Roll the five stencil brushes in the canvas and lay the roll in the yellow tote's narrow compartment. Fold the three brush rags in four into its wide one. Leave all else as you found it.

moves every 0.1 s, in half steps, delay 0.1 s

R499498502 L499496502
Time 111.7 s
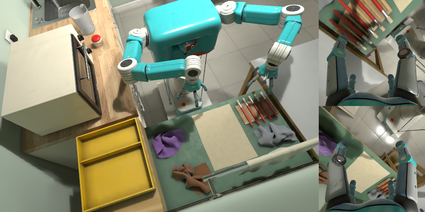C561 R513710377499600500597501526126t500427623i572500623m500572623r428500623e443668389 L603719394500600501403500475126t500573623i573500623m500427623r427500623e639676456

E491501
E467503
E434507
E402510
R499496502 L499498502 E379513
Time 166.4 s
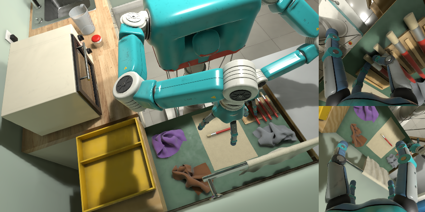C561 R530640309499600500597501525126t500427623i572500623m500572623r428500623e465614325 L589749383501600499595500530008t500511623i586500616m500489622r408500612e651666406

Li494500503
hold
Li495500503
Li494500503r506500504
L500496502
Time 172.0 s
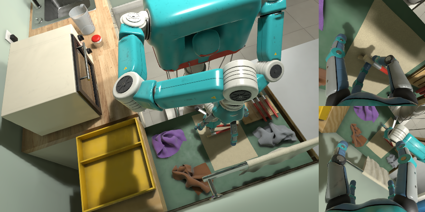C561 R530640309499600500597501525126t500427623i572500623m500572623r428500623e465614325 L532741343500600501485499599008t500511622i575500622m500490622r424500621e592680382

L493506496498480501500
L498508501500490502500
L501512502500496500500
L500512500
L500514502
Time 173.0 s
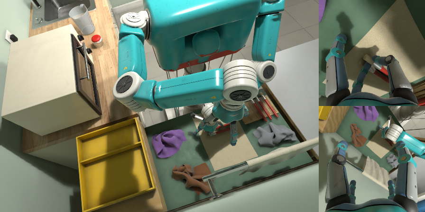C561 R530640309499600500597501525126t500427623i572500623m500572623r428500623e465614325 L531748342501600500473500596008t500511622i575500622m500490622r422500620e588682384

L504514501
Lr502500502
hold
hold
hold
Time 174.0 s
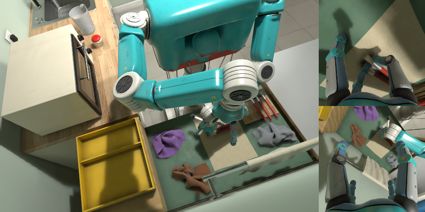C561 R530640309499600500597501525126t500427623i572500623m500572623r428500623e465614325 L531750342502600501473500596011t500512623i575500622m500488623r416500617e587682384

Lt500501499r501500501
Lr501500501
Lr501500501
Lm500500499r503500502
hold
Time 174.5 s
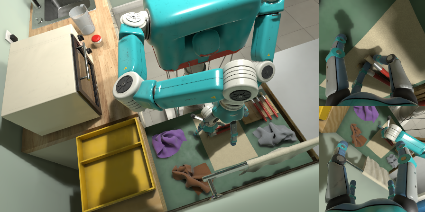C561 R530640309499600500597501525126t500427623i572500623m500572623r428500623e465614325 L531750342501600500472500596013t500514622i575500622m500487623r413500615e588682384

Lr504500503
Lr505500503
Lr506500504
hold
Lr507500504
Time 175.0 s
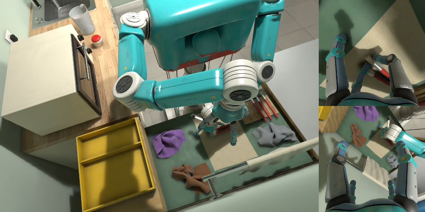C561 R530640309499600500597501525126t500427623i572500623m500572623r428500623e465614325 L531750342501600500472500596013t500514622i575500622m500487622r414500616e588683384

Lr507500504
L500494500r508500505
L500484500
L500476500
L500474500i503500499r499500499
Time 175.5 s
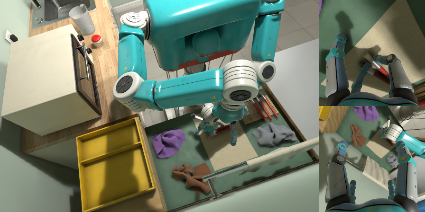C561 R530640309499600500597501525126t500427623i572500623m500572623r428500623e465614325 L531748342500600500472500596013t500514622i575500622m500487622r420500620e589682384

L500474502t500501501i511500494m500499501r492500495
L500474502i512500494r487500491
L500480502i511500493m500498501
Lt500501500i511500493r490500492
Li505500496r493500495
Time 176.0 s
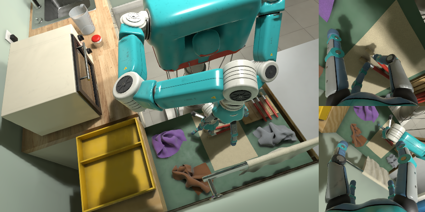C561 R530640309499600500597501525126t500427623i572500623m500572623r428500623e465614325 L531743342500600500473500596016t500515623i588500615m500485623r409500612e591682383

Li505500496
Lt500501500i504500496m500499500
L507494506500506500500t500503500m500497500
L519492515500514500500
L528490520500518500500t500502500i504500497m500498500
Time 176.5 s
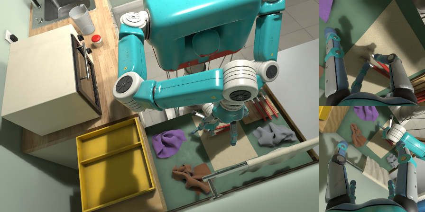C561 R530640309499600500597501525126t500427623i572500623m500572623r428500623e465614325 L533742343500600500477500597021t500517623i590500614m500483623r404500609e593682384

L531490523500522500500
L531490523500522500500
L533490523500522500500i503500497e543496501
L535490524500524498500i503500497
L537492524500526498500
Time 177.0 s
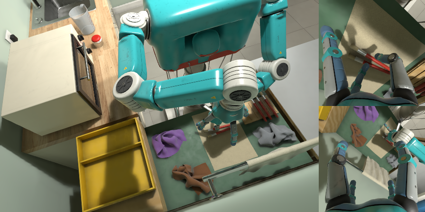C561 R530640309499600500597501525126t500427623i572500623m500572623r428500623e465614325 L542740349500600500499500600022t500518623i593500611m500482623r404500609e606682385

L538492528502528500500i502500498
L542492529502530500500
L546492530500530500500
L547492533500532500500i502500498
L549494533500534500500
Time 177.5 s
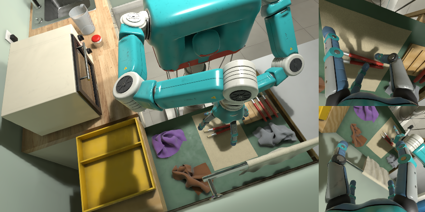C561 R530640309499600500597501525126t500427623i572500623m500572623r428500623e465614325 L555739357500600500528500596022t500518623i592500612m500482623r404500609e620680389

L551496534500534500500i502500498
L555498537500536500500i502500498
L558498540500538498500
L563498543500538498500
L569502547502536500500
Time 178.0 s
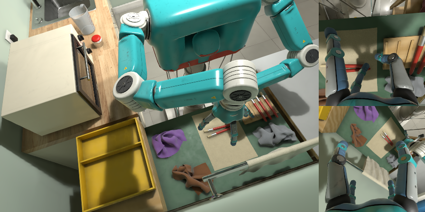C561 R530640309499600500597501525126t500427623i572500623m500572623r428500623e465614325 L571738368500600499559500580022t500518623i590500614m500482623r404500609e637674395

L574504550502536500500i504500497
L576506551500538500500e566458542
L570506547500538500500
L563506543500536500500i503500497
L554508539500534498500i503500497
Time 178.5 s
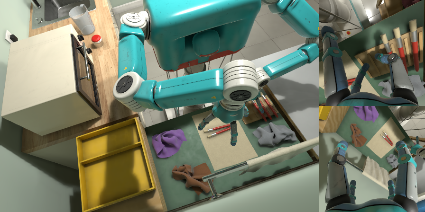C561 R530640309499600500597501525126t500427623i572500623m500572623r428500623e465614325 L590741381500600500584500554022t500518623i593500611m500482623r404500609e654664407

L542508529500534498500i503500497
L530508518500530500500i502500498
L518508511500526500500
L507510506500518500500
L501510502i502500498
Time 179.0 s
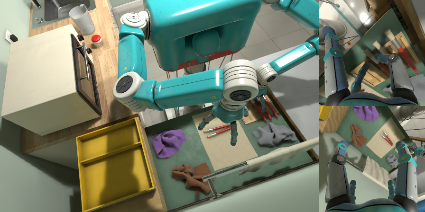C561 R530640309499600500597501525126t500427623i572500623m500572623r428500623e465614325 L598744385500600500595500531022t500518623i592500612m500482623r404500609e658659411

L500510502i504500496
L500510502
L500512502
L500512500
L500512500
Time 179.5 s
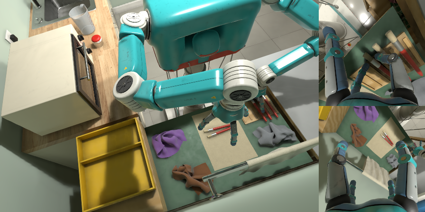C561 R530640309499600500597501525126t500427623i572500623m500572623r428500623e465614325 L598748385500600500595500531022t500518623i592500612m500482623r404500609e657661412

L500510502
L500506502
L500502502
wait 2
Lt500496500m500504500
hold
Lt500495500
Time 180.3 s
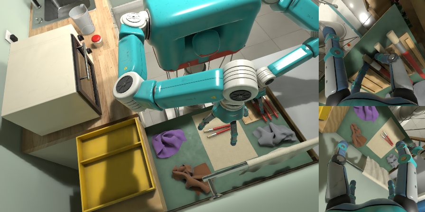C561 R530640309499600500597501525126t500427623i572500623m500572623r428500623e465614325 L597749385500600500595500531021t500517623i592500612m500483623r404500609e657662412

Lt500495500m500505500
Lt500495500m500505500
Lt500495500m500505500
Lt500494500m500506500
Lt500495497m500508496
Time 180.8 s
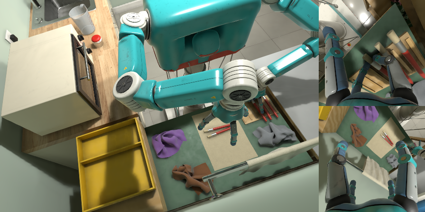C561 R530640309499600500597501525126t500427623i572500623m500572623r428500623e465614325 L597749385500600499595501531012t500511624i592500612m500486624r404500609e657662412

Lt500487492i502500498m500520488r502500502
Lt500480485i499500501m500530477r505500504
Lt500479485i497500503m500530477r506500505
Li496500503m500530477r506500504
Li496500503m500530478r505500504
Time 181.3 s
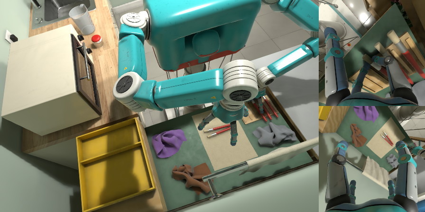C561 R530640309499600500597501525126t500427623i572500623m500572623r428500623e465614325 L597749385500600499595501531008t500509622i588500615m500488623r408500612e657662412

Li496500503r505500504
Lr505500504
hold
hold
L501492502
L501482502
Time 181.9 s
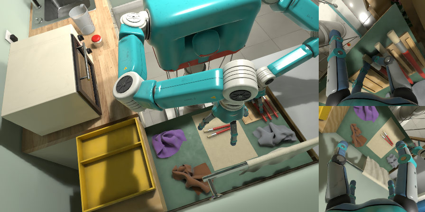C561 R530640309499600500597501525126t500427623i572500623m500572623r428500623e465614325 L597749385500600499595500531008t500509622i585500618m500488623r409500613e657662412

L500474500r505500504
L498468500r506500504
L500466500
L500468502r503500502
L500472502m500530477r502500501
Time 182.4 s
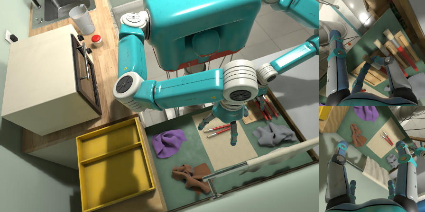C561 R530640309499600500597501525126t500427623i572500623m500572623r428500623e465614325 L597741385500600500595500531008t500509622i585500618m500488623r416500618e659658411

L500478502
L500486502
Lr503500501
hold
Lr504500502
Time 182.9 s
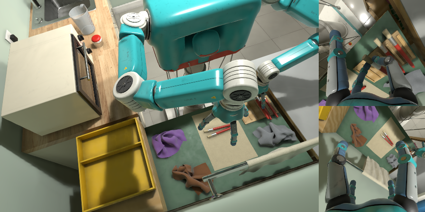C561 R530640309499600500597501525126t500427623i572500623m500572623r428500623e465614325 L598738385500600500595500531008t500509622i585500618m500488623r419500619e659656411

L496498499r505500502
L479496493500492500500
L463494484500484500500
L455494482500482500500r503500501
L453496482500480500500
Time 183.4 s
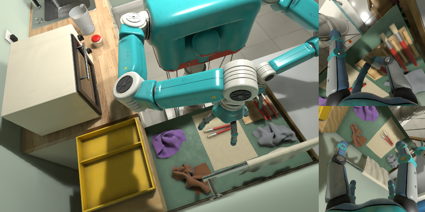C561 R530640309499600500597501525126t500427623i572500623m500572623r428500623e465614325 L591738382500600500592500539008t500509622i585500618m500488623r423500621e655661407

L452496479500480500500
L452496479500480500500
L450494479498478500500e461524467
L448496478498476500500
L448496478500476500500
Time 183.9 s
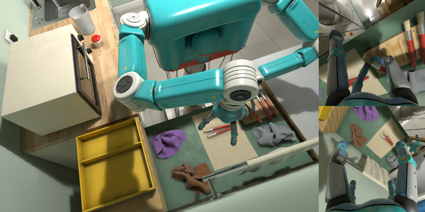C561 R530640309499600500597501525126t500427623i572500623m500572623r428500623e465614325 L576737376500600500580500560008t500509622i585500618m500488623r424500621e645669398

L448496478500476500500
L446496476500474500500
L446498476500472502500
L447498474498470501500
L447498474498468500500
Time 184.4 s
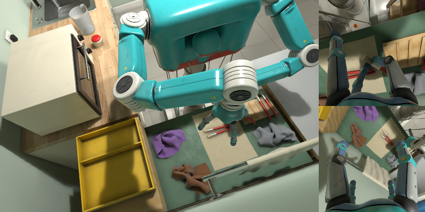C561 R530640309499600500597501525126t500427623i572500623m500572623r428500623e465614325 L562737369500600500564500577008t500509622i585500618m500488623r424500621e631676392

L443498471500466500500
L442500469500464500500
L441502466500462500500
L443502467498462500500
L444502467498464501500
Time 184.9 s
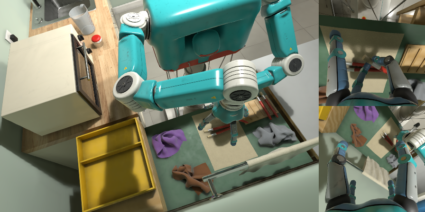C561 R530640309499600500597501525126t500427623i572500623m500572623r428500623e465614325 L546738360500600500533500594008t500509622i585500618m500488623r424500621e613682387

L446504468498464500500
L450504469500464500500
L456504472500464500500
L463506476498464501500
L470506482498466501500
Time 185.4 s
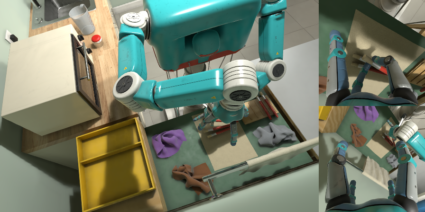C561 R530640309499600500597501525126t500427623i572500623m500572623r428500623e465614325 L533740351500600500499500600008t500509622i585500618m500488623r424500621e597684386

L477506486498468500500
L482506489500468500500e475500500
L491506496500474500500
L496506499498482500500
L498510500
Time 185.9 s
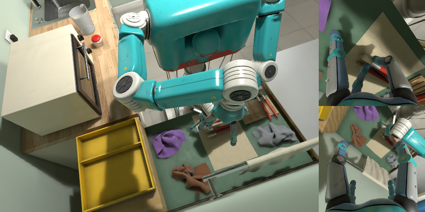C561 R530640309499600500597501525126t500427623i572500623m500572623r428500623e465614325 L529742349500600500473500596008t500509622i585500618m500488623r424500621e591685386

L500512500500498500500
L501512502
L500514502
L500514502
L500514502
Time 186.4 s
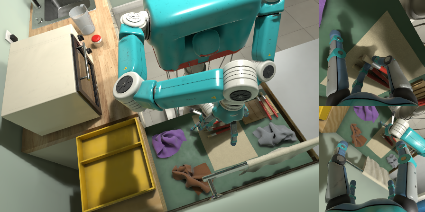C561 R530640309499600500597501525126t500427623i572500623m500572623r428500623e465614325 L529747349500600500472500596008t500509622i585500618m500488623r424500621e590685387

L500514502
L500514502
L501512502
Lt500480487r501500501
hold
